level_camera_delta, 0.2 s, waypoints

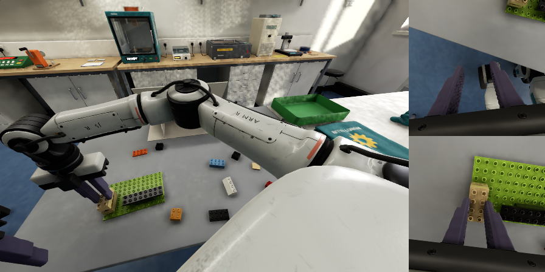R -321 426 197, 0 100 0, 95 0 30, 25. L -329 339 24, 0 100 0, 78 0 63, 45. Base. Head -39 41. Camera 490, 0 66 75, 100 0 0

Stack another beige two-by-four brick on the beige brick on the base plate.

R500497500500500500475 L500500500500500500500 B500500500
